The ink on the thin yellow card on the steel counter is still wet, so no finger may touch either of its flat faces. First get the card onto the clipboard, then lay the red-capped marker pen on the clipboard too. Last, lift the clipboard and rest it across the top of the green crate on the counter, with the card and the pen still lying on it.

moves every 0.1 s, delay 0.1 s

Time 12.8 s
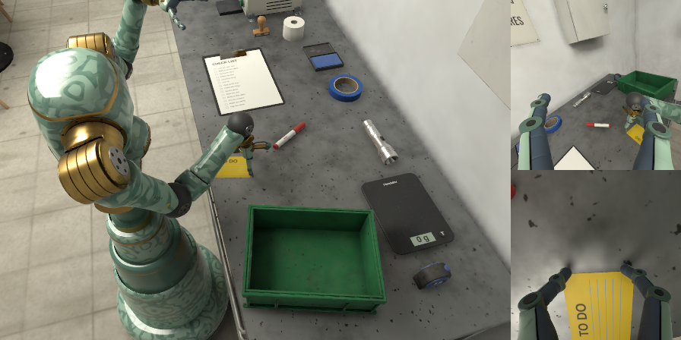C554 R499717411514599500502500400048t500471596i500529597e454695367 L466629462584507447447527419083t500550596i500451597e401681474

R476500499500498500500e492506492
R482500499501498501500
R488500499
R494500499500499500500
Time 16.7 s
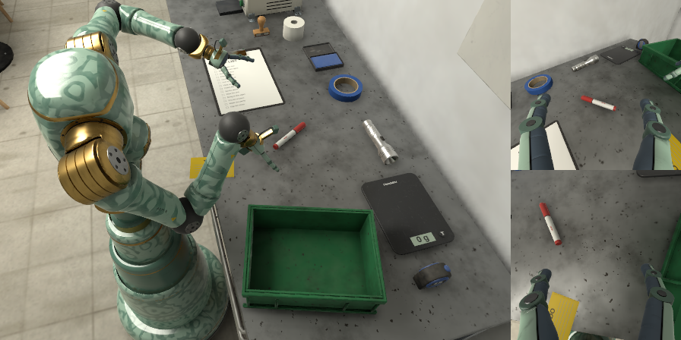C554 R512683394546584528538509408083t500450596i500549597e462695356 L497667451588536469463511408083t500550596i500451597e402651491

R513468467507489490500 L504540471500492512500
R511466462507488489500e517492472 L498542467500491512500
R507466461507488489500e518489459 L491541466500490512500
R503467460508488489500e514488450 L484540466500490513500
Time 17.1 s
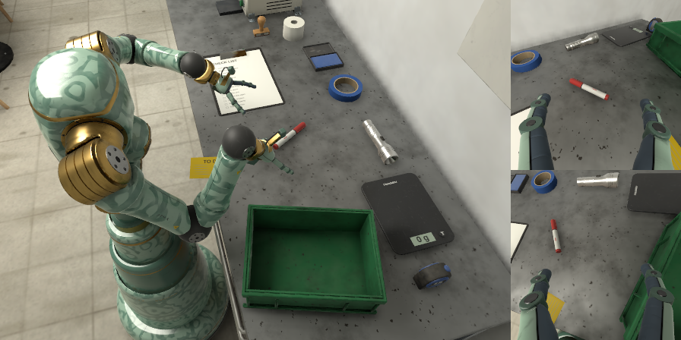C554 R518670381551575542554511416083t500450596i500549597e468692347 L498684440584550479472506404083t500550596i500451597e409674481

R498469460508488489500e507487446 L479537467500490513500
R494470461507488489500e499486446 L473533468500491512500
R490471461507488489500e491485447 L467530469500491512500
R485473461508487489500e483486449 L463527471500491512500
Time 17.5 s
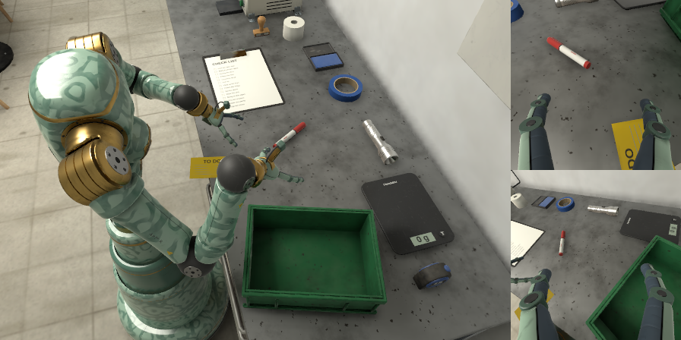C554 R518656364554560559569509428083t500450596i500549597e471687325 L490701426575565490486502401083t500550596i500451597e409689467

R482475462508487490500e480490460 L460523473500491511500
R479477465507488490500e483495477 L458519476500492511500
R479480470506490491500e485497484 L462514481499493510500
R483486478505493493500e487497486 L471510487499495507500
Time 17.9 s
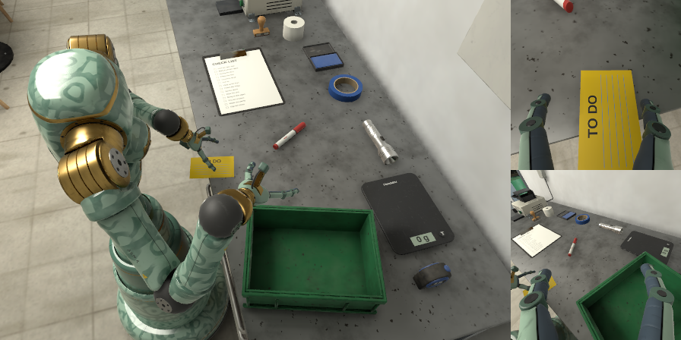C554 R511645347550544574582503443083t500450596i500549597e464682308 L472711414564577500499501400083t500550596i500451597e400695455

R489491486503495496500 L481506492500497504500
R494495494 L491502497500498502500
L497500499
R498500502500500500500 L499500500500500500500
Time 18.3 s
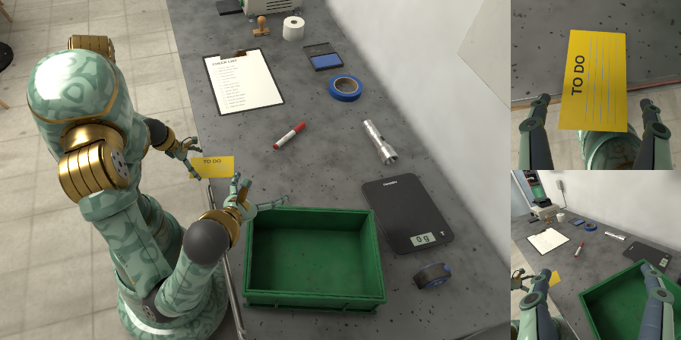C554 R506640340547537580586500450083t500450596i500549597e460681304 L463714410558582503505500400083t500550596i500451597e395696450

hold
L499499501
R499499500
hold
L499499501
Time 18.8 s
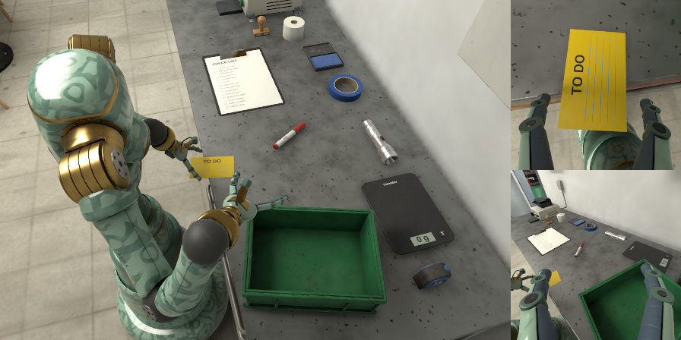C554 R506640340547537580586500450083t500450596i500549597e460682304 L463715410557582503505500400083t500550596i500451597e395696450

L498499501
hold
hold
L499505502
L498511502
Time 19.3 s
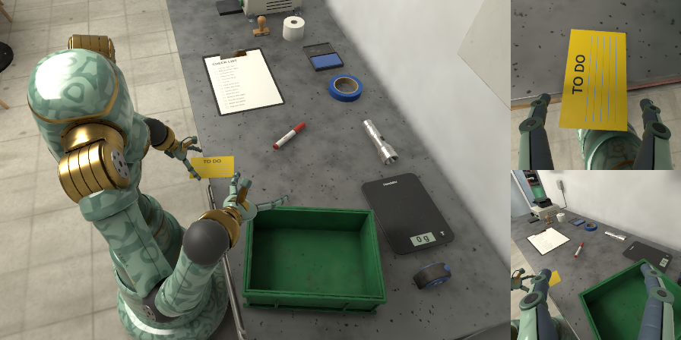C554 R506640340547537580586500450083t500450596i500549597e460682304 L463714410557582503505500400083t500550596i500451597e394696450

L498511502
L499508501
hold
L499501500
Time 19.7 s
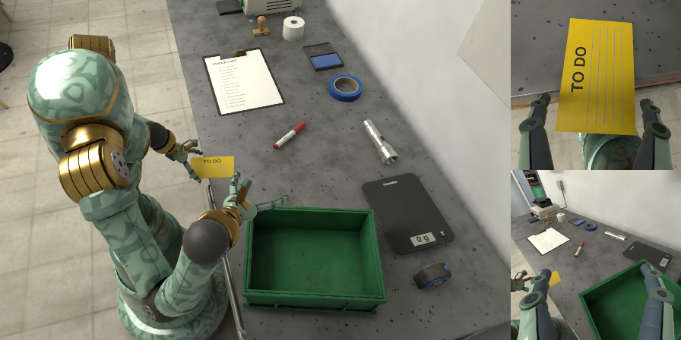C554 R506640340547537580586500450083t500450596i500549597e460682304 L463719410557582503505500400083t500550596i500451597e393696451

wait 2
Lt500496500i500505500
Lt500495500
Lt500495500i500505500
Lt500496500i500504500
Lt500496500i500504500
